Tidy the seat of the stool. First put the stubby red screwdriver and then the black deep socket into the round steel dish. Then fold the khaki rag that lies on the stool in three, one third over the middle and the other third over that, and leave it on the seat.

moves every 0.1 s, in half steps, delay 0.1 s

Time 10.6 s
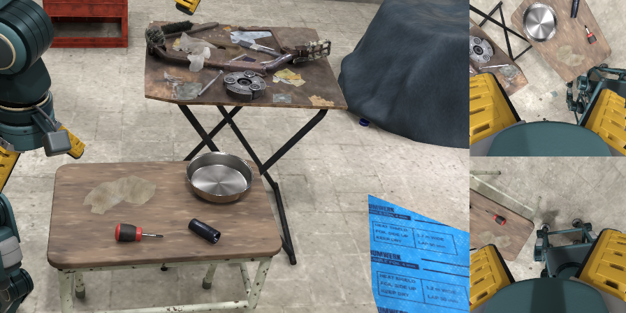C538 R445618392500600500437500423087e394502401 L497595490500600500437500423087e439485500

hold
L497510495500498500500
L489524486500494500496
L480544472500488500500
L471562461500484500497
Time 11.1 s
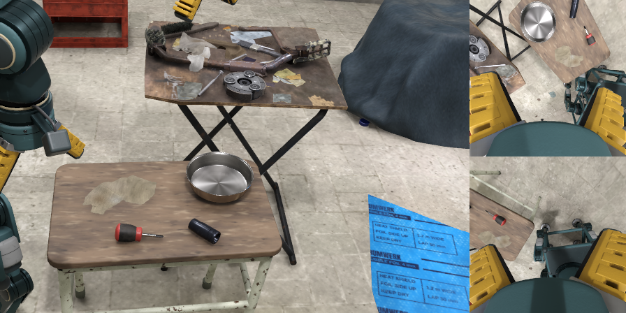C538 R445618392500600500437500423087e394502401 L495600486500600500441500420084e441487498

L465574454500482500500
L463578453500480500496
L463578451500478500500
L463580451500478500496
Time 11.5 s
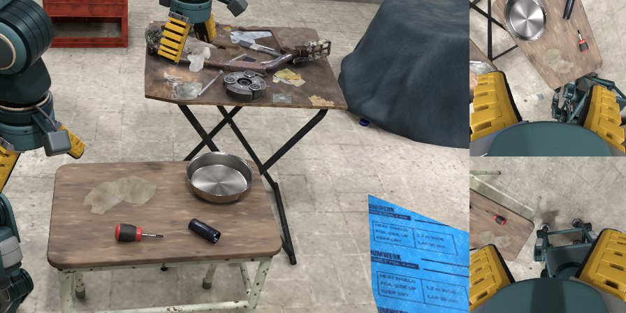C538 R445618392500600500437500422087e394502401 L488614478500600500451500413078e446492491

L465580450500478500500
L462580449500478500494
L463580451500476498500
L463578453500470498495
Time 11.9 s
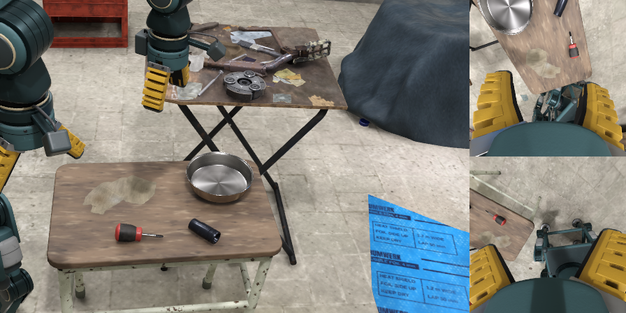C538 R445618392500600500437500422087e394502401 L479634466500600500469500405070e454505474

L466578456500468500500
L468580458500470500497
L471582459500476500500
L471586461500482500497
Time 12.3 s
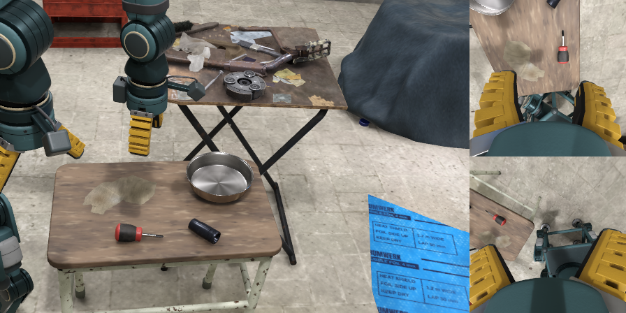C538 R445618392500600500437500422087e394502401 L473649457500600500488500401064e456516464

L474590465500484500500
L474594465500486500496
L477590470500486498500
L480588474498486498500
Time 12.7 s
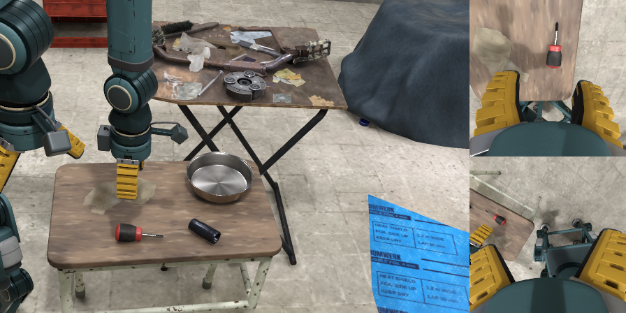C538 R445618392500600500437500422087e394502401 L468669450500600501500501400060e458534454

L486574481498488500500
L491556488500492500500
L496530493
L498510498500498500500
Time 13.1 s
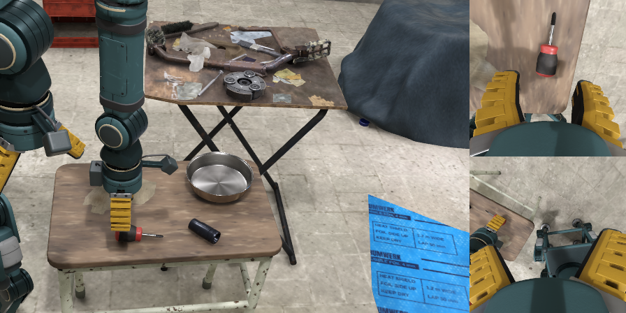C538 R445618392500600500437500422087e394502401 L465683446500600500508500400060e457550449

hold
hold
L500504500
L504520501
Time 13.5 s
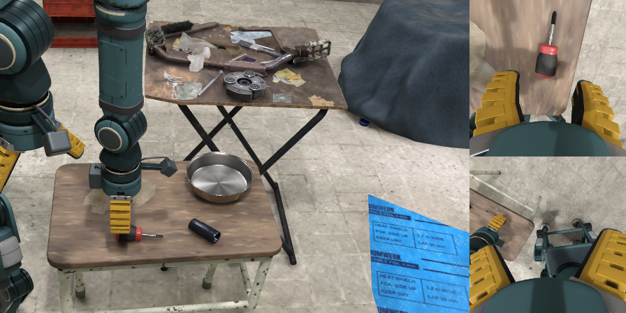C538 R445618392500600500437500422087e394502401 L465684446500600500509500400060e457551449

L511538504500500498492
L511548506
L509552504500500500485
L504546501
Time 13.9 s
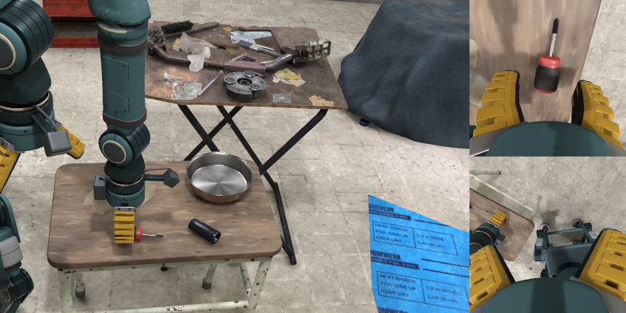C538 R445618392500600500437500422087e394502401 L467694447500600500509500400060e457561451

L502538500
L500522500
hold
L500500500
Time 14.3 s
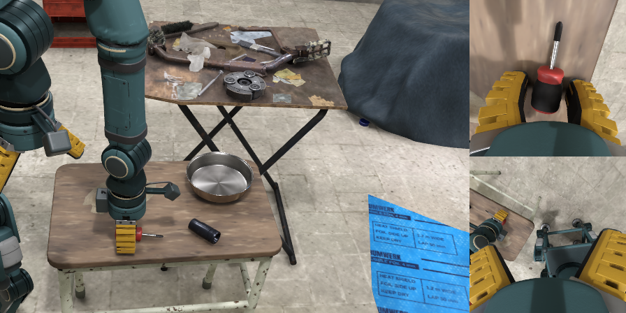C538 R445618392500600500437500422087e394502401 L467699447500600500509500400047e456567451

L500500500500500500481
hold
hold
hold
hold
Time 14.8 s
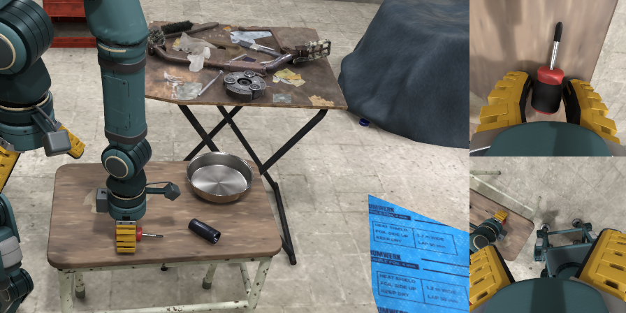C538 R445618392500600500437500422087e394502401 L467699447500600500509500400033e456567451

hold
hold
L500500500500500500494
hold
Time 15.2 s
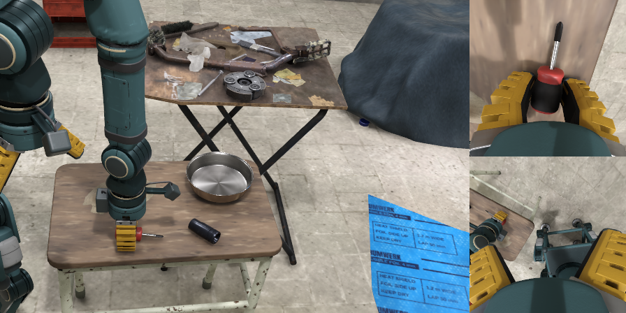C538 R445618392500600500437500422087e394502401 L467699447500600500509500400033e456567451

hold
L500480502
L503458505
L513434512
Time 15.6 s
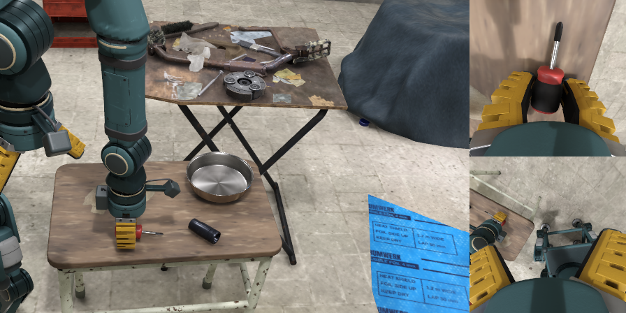C538 R445618392500600500437500422087e394502401 L467696447500600500509500400033e456565451

L521422522
L540436544
L555462566500500500500
L566484580
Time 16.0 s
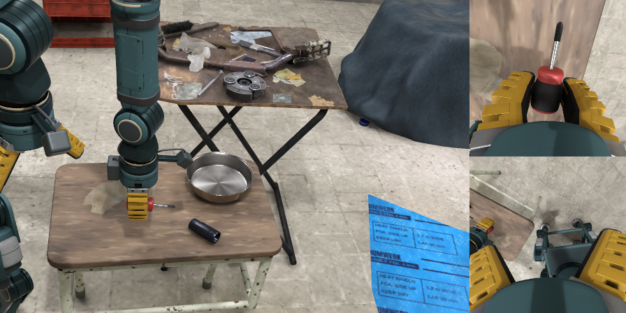C538 R445618392500600500437500422087e395502401 L473683454500600500509500400033e460551456

L570498579
L571502581
L568502579
L568502579
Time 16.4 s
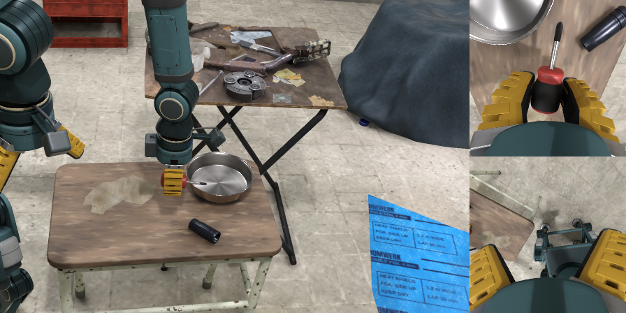C538 R445618392500600500437500422087e394502401 L488682471500600500509500400033e464552473

L566502580
L566502576
L560502571
L549502557500498498500
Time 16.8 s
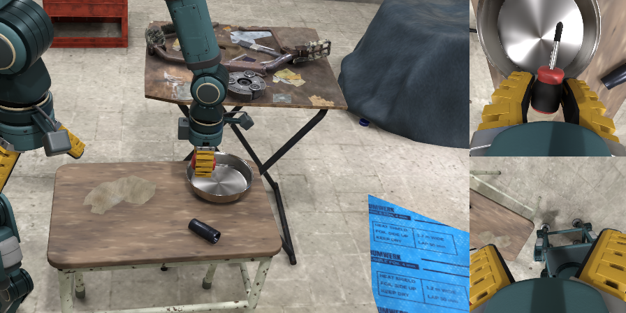C538 R445618392500600500437500422087e394502401 L503682488500600500509500400033e464557488

L533502538
L516500517
hold
hold
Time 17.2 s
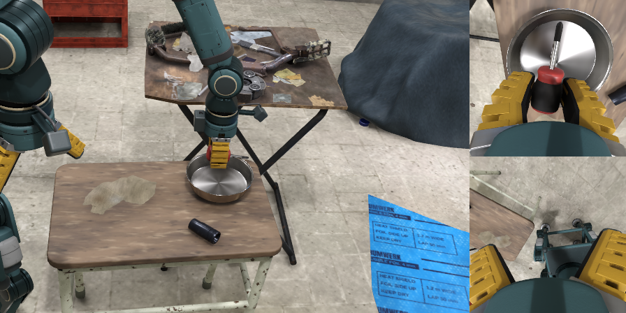C538 R445618392500600500437500422087e394502401 L508683495501600500509500400033e463562494

hold
L500518500500500502500
L500538500
L498546500
L500540502502500500500
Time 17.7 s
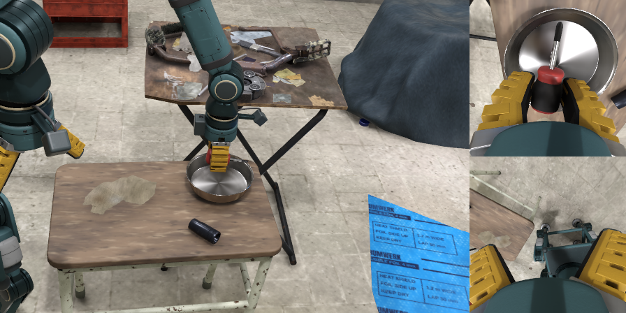C538 R445618392500600500437500422087e394502401 L508686495500600500509500400033e462567494

L500534500
L500530500500500500510
L500520500500500500508
hold
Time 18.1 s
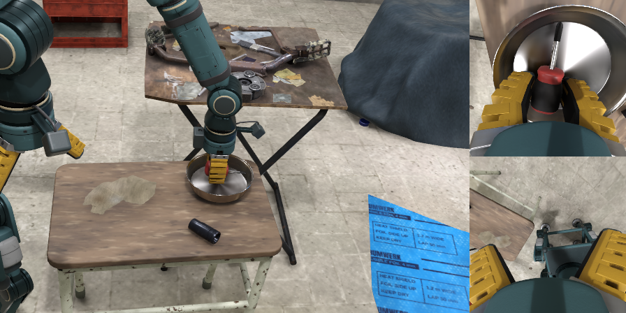C538 R445618392500600500437500422087e394502401 L508694495499600500509500400033e459577493

hold
hold
hold
hold
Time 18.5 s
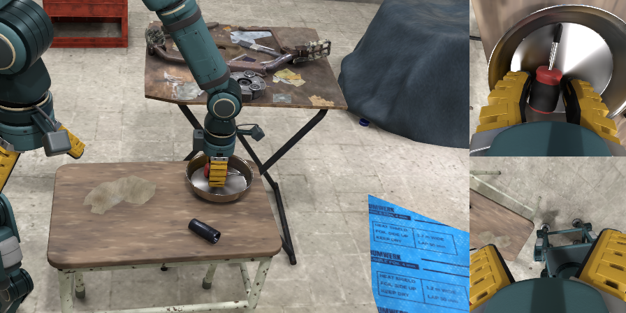C538 R445618392500600500437500422087e394502401 L508695495500600501509501400041e459578493

hold
L500480500
L500458498498502498500
L499440486498510498500
L496438470500520500500
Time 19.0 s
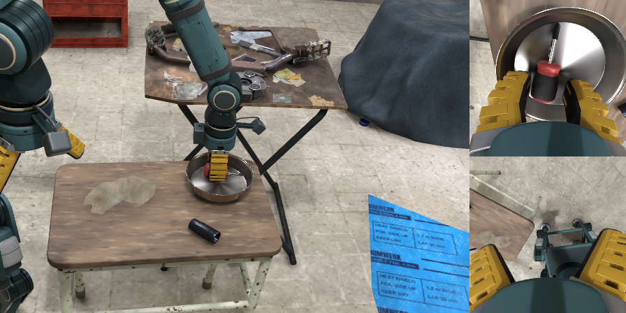C538 R445618392500600500437500423087e394502401 L508688494500600500506500400041e462568494

L496454452500528500500
L491480441500532500504
L490498426500536500500
L491504420500536500506
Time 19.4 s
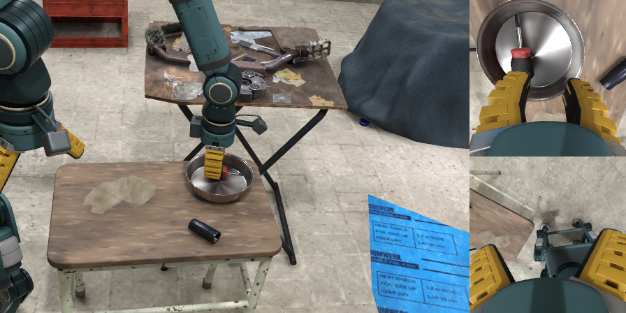C538 R445618392500600500437500422087e394502401 L507681484501600500486500401041e464560489

L489508412500536502500
L488508408500538500507
L489508412500536500500
L490506416500534500500
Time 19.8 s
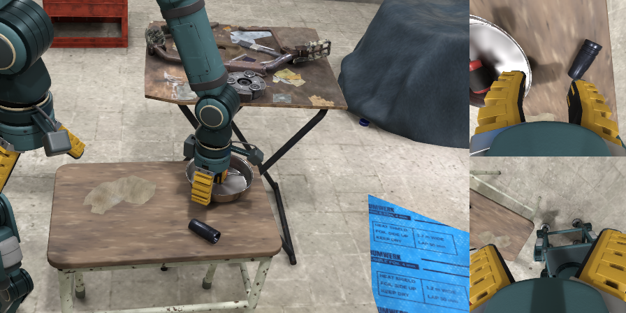C538 R445618392500600500437500422087e394502401 L505683465500600500460500409051e463561478

L492506436500526500500
L494504454500518500500
L495502479500510500500
L499500494
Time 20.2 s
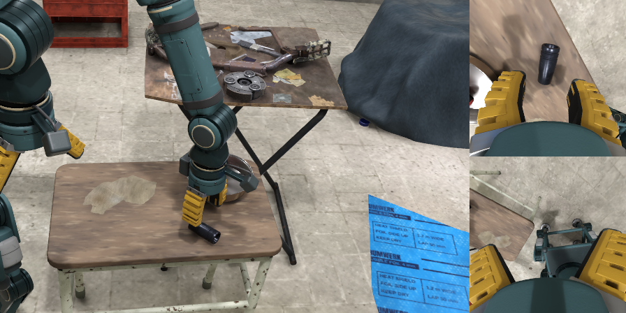C538 R445618392500600500437500422087e394502401 L503684453500600500444500417051e462563470

hold
hold
L504520499
L508540500500500500494
L506552501
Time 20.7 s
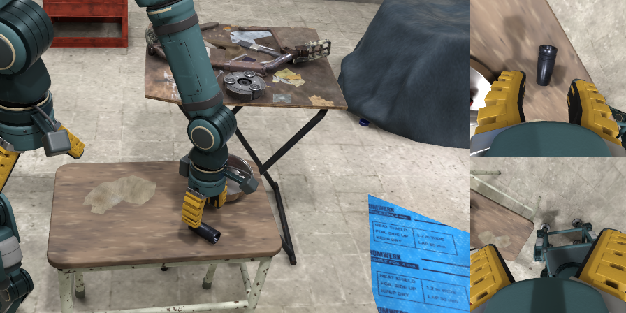C538 R445618392500600500437500422087e394502401 L504685452500600500444500417051e461565469

L507552503500500500486
L502548502
L500538500
L500522500
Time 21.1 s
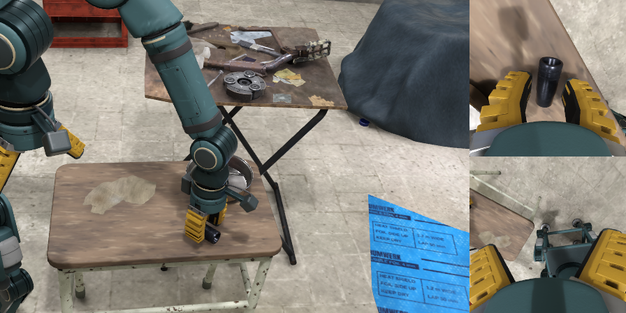C538 R445618392500600500437500422087e394502401 L505696453500600500444500417039e457580470

hold
hold
L502498500500500500481
hold
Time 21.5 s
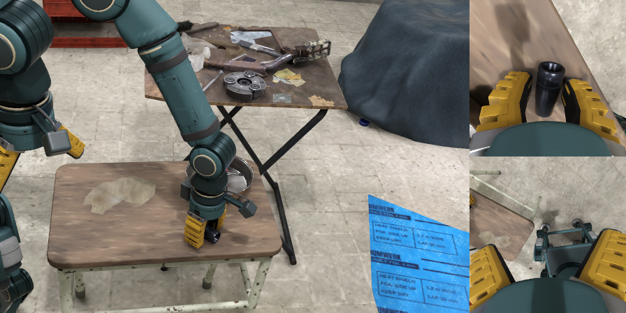C538 R445618392500600500437500422087e394502401 L505699453500600500444500417038e456584470

L500500500
hold
hold
hold
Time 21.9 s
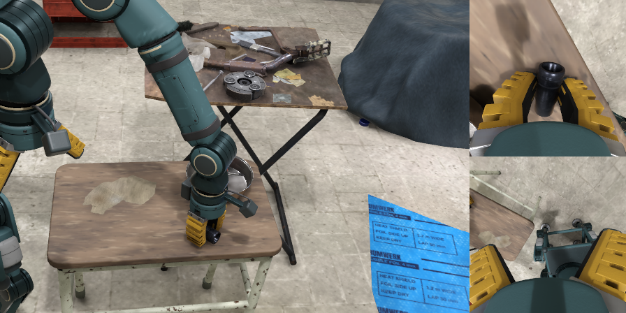C538 R445618392500600500437500422087e394502401 L505699453500600500444500417027e456583470

hold
L500502500500500500493
L500502500500500500504
hold
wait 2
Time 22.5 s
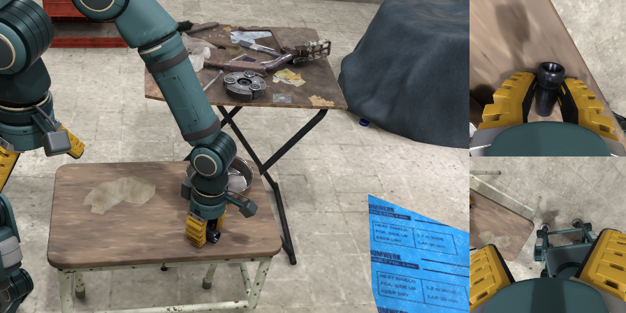C538 R445618392500600500437500422087e394502401 L505699453500600500444500417026e456583470

hold
hold
hold
L500484502500508500500
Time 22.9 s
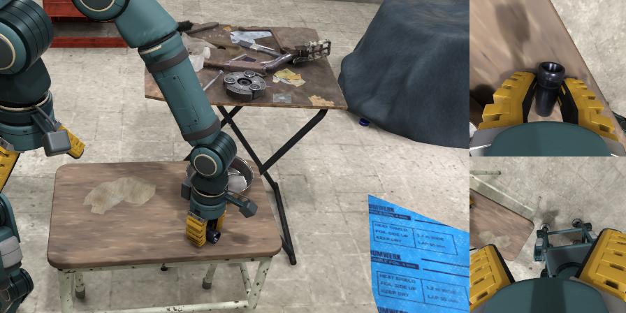C538 R445618392500600500437500422087e394502401 L505699453500600500444500417027e456583470

L501464506500514500500
L506438511500522500500
L507424521500528500500
L512434538500532500500
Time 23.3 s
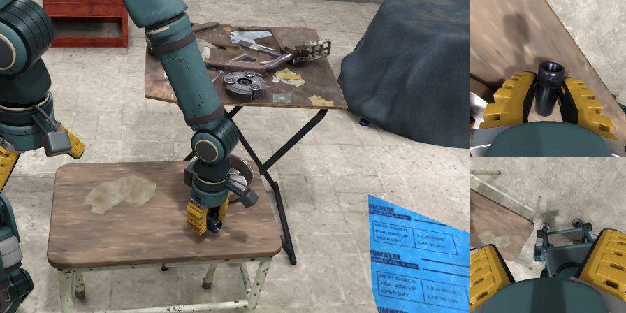C538 R445618392500600500437500422087e394502401 L505690454500600500434500425026e459574471

L516458556500534502500
L519482570500534502500
L523494579500534500500
L524502581500532500500
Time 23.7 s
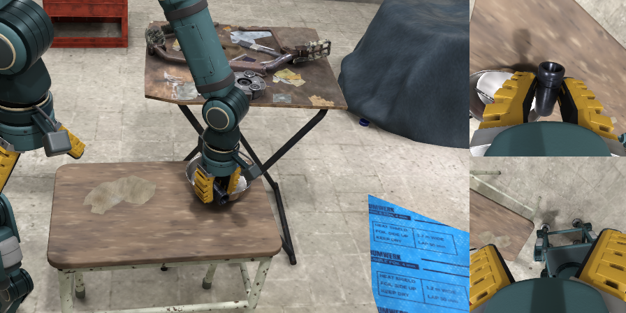C538 R445618392500600500437500422087e394502401 L509682467500600500417500444026e463563480

L523504579500530500500
L518504564500524500500
L514502544500516498500
L507500523500508498500
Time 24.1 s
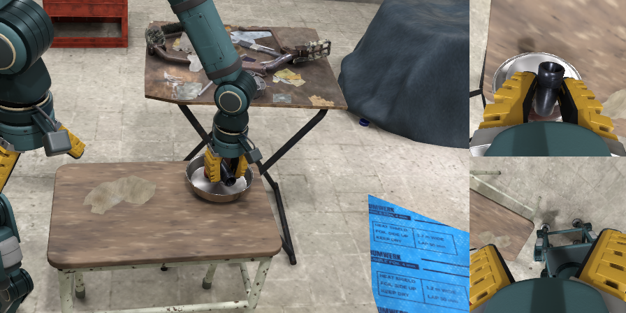C538 R445618392500600500437500422087e394502401 L513683482500600500408500462026e462567492

hold
hold
L500498500
L500502500
L498518502502500502500
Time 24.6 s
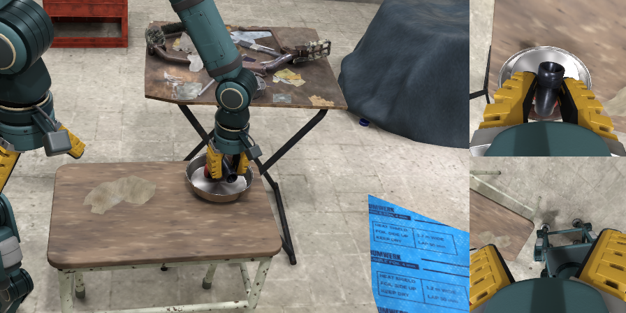C538 R445618392500600500437500422087e394502401 L514683484500600500407500464026e462568494

L497534505
L499540504
L500538502
L500536500
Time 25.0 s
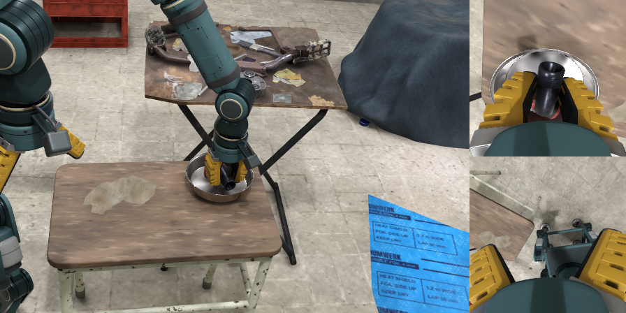C538 R445618392500600500437500422087e394502401 L514690485499600501407500464027e460575493

L498532500500500500510
L500518500500500500508
L498510500
hold
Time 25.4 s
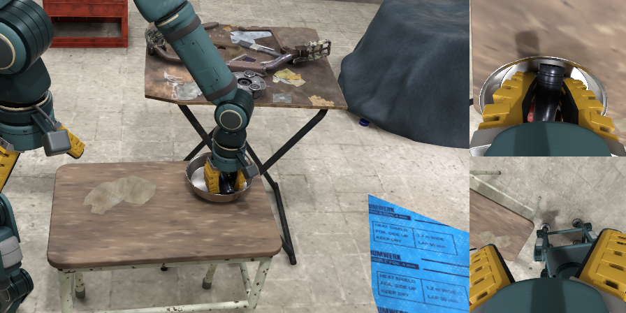C538 R445618392500600500437500422087e394502401 L513695485499600501407500464033e456585491

hold
hold
hold
hold
L502482500
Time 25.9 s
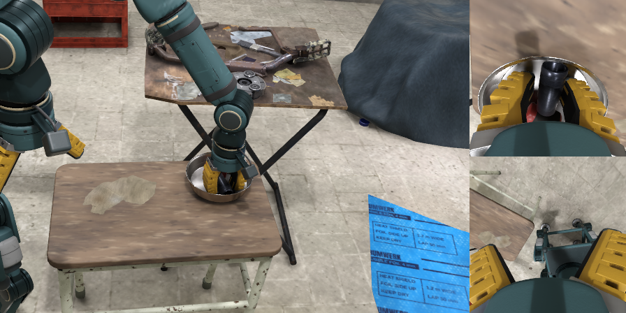C538 R445618392500600500437500422087e394502401 L513695485499600501407500464033e456585491

L500462498500500498500
L491440498500498498500
L474434495498496500500
L445444493498494500500
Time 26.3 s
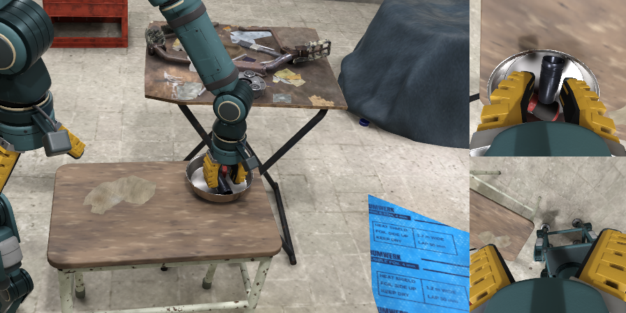C538 R445618392500600500437500422087e394502401 L513688484500600500407500463033e461573493

L418462489500492500500
L401474487500492502500
L401482487500492502500
L399486487500492502500
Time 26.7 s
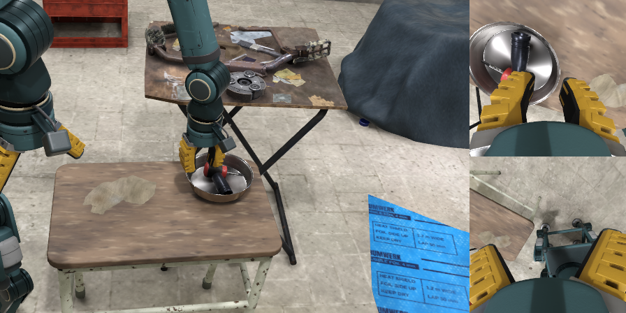C538 R445618392500600500437500422087e395502401 L497679482501600500409501458033e464552492

L401486487500494502500
L397484488500494502500
L399484487500492500500
L405486488500492500500
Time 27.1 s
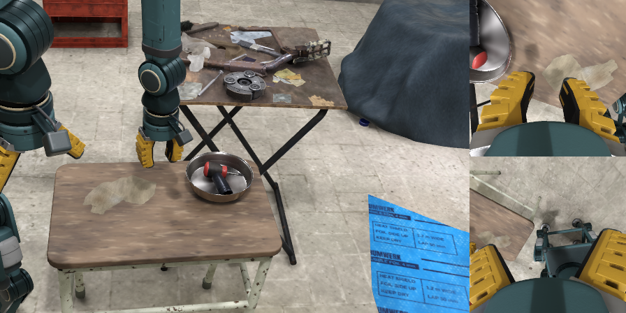C538 R445618392500600500437500422087e395502401 L476675480500600500411500454033e464542481

L414488490500494502500
L431492493500496502500
L452494494500496500500
L477496497
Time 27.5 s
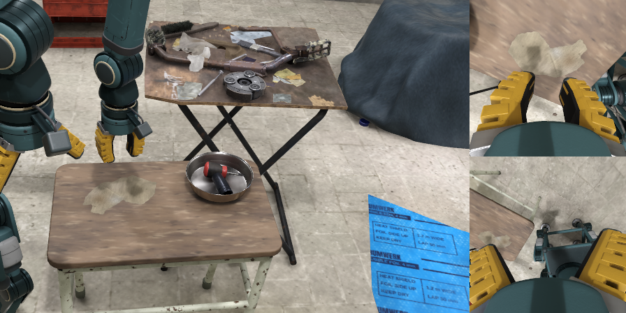C538 R445618392500600500437500422087e395502401 L457672478500600500414500449033e463540470

hold
hold
hold
L498518498
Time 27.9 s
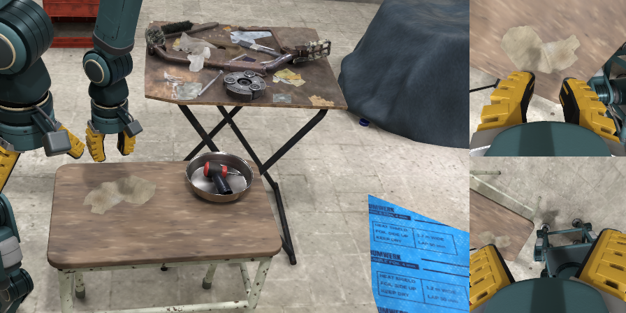C538 R445618392500600500437500422087e394502401 L454672477501600500414501448033e463539468

L495540497500498502500
L491564498
L489576498500496500500
L489574498
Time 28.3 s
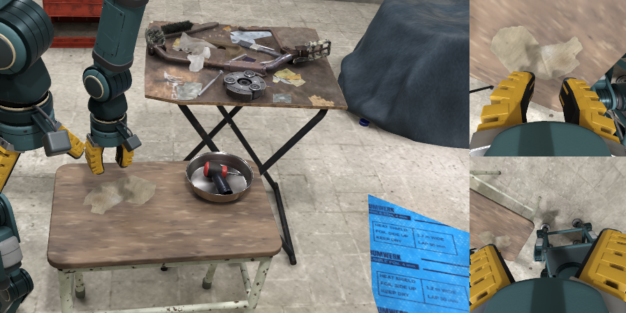C538 R445618392500600500437500422087e394502401 L453682477500600500415500448033e463547467

L494558499500498500500
L496546499
L498540498
L500534500
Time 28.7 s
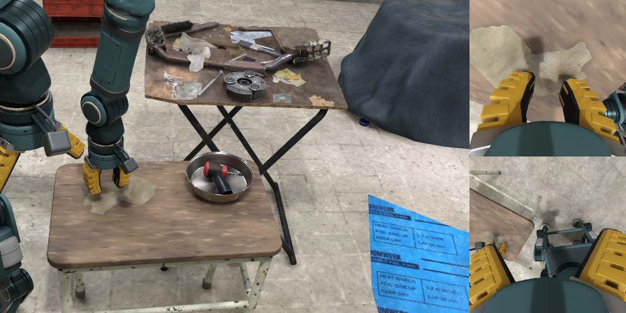C538 R445618392500600500437500422087e394502401 L452695476499600500416500446033e461563467

L500530500
L500518500
hold
hold
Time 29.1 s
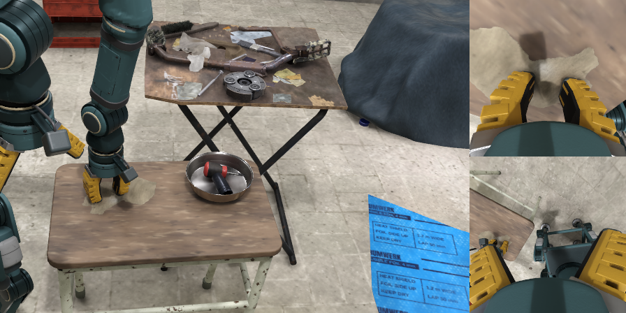C538 R445618392500600500437500422087e394502401 L452699476500600500416500446033e461567468

hold
hold
L500504500498498500490
L502504502498498500490
L503504503500498500490
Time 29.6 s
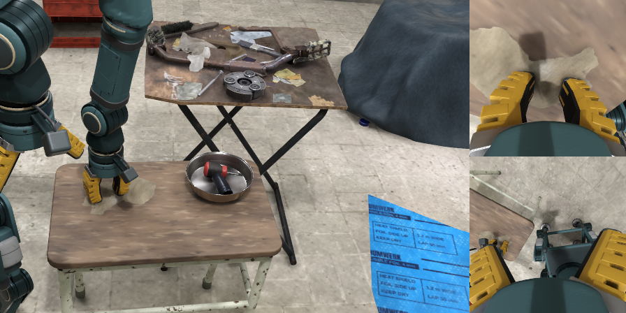C538 R445618392500600500437500422087e395502401 L452699476500600500416500446033e461567468

hold
L502504502500500500490
L502506502500500500490
L503506503500500500490
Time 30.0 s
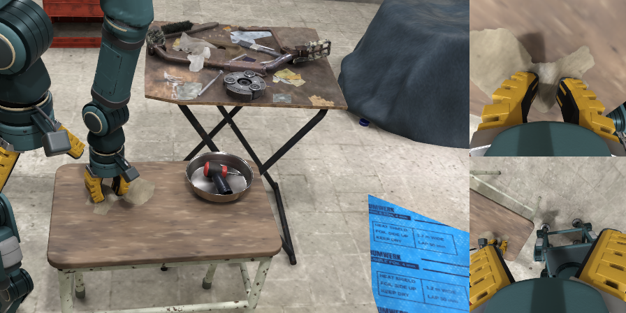C538 R445618392500600500437500422087e394502401 L452699477500600500416500445025e461567469

L503504503500500500490
L503504503500500500491
L503502503500500500491
L503502503500500500492
